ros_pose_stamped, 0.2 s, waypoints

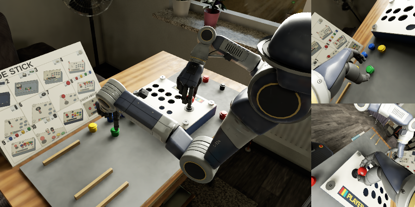R 404 -48 112, 1 0 -100, -21 98 0, 27, tips 16 25 124, 24 67 125, 6 68 126, -10 40 65, -21 39 59. L 545 215 76, 1 0 -100, -88 47 -1, 45, tips 15 -17 124, 24 -77 125, 7 -77 125, -10 -40 66, -22 -39 59. Base. Camera -35 630 715, 53 -58 -62, -73 -68 2
right_pose: {position: {x: 0.4035, y: -0.0478, z: 0.1125}, orientation: {x: -0.103, y: 0.995, z: -0.001, w: 0.004}}
right_gripper: {position: 0.0270}
right_thumb: {thumb_x: 0.0164, thumb_y: 0.0255, thumb_z: 0.1244}
right_index: {index_x: 0.0235, index_y: 0.0667, index_z: 0.1249}
right_middle: {middle_x: 0.0059, middle_y: 0.0682, middle_z: 0.1256}
right_ring: {ring_x: -0.0096, ring_y: 0.0405, ring_z: 0.0652}
right_little: {little_x: -0.0214, little_y: 0.0394, little_z: 0.0588}
left_pose: {position: {x: 0.5448, y: 0.2146, z: 0.0757}, orientation: {x: -0.513, y: 0.858, z: -0.002, w: 0.003}}
left_gripper: {position: 0.0452}
left_thumb: {thumb_x: 0.0152, thumb_y: -0.0167, thumb_z: 0.1243}
left_index: {index_x: 0.0241, index_y: -0.0772, index_z: 0.1254}
left_middle: {middle_x: 0.0066, middle_y: -0.0766, middle_z: 0.1250}
left_ring: {ring_x: -0.0098, ring_y: -0.0402, ring_z: 0.0660}
left_little: {little_x: -0.0215, little_y: -0.0393, little_z: 0.0594}
base: {forward: 0.0000, left: 0.0000, turn_left: 0.000}

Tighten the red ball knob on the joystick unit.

right_pose: {position: {x: 0.4028, y: -0.0470, z: 0.1118}, orientation: {x: 0.002, y: 1.000, z: -0.003, w: 0.002}}
right_gripper: {position: 0.0103}
right_thumb: {thumb_x: 0.0171, thumb_y: 0.0528, thumb_z: 0.1148}
right_index: {index_x: 0.0220, index_y: 0.0563, index_z: 0.1213}
right_middle: {middle_x: 0.0059, middle_y: 0.0551, middle_z: 0.1196}
right_ring: {ring_x: -0.0096, ring_y: 0.0405, ring_z: 0.0627}
right_little: {little_x: -0.0204, little_y: 0.0394, little_z: 0.0558}
left_pose: {position: {x: 0.5443, y: 0.2147, z: 0.0758}, orientation: {x: -0.513, y: 0.858, z: -0.002, w: 0.003}}
left_gripper: {position: 0.0451}
left_thumb: {thumb_x: 0.0153, thumb_y: -0.0166, thumb_z: 0.1243}
left_index: {index_x: 0.0241, index_y: -0.0773, index_z: 0.1254}
left_ring: {ring_x: -0.0099, ring_y: -0.0401, ring_z: 0.0657}
left_little: {little_x: -0.0213, little_y: -0.0392, little_z: 0.0588}
base: {forward: 0.0000, left: -0.0001, turn_left: 0.000}
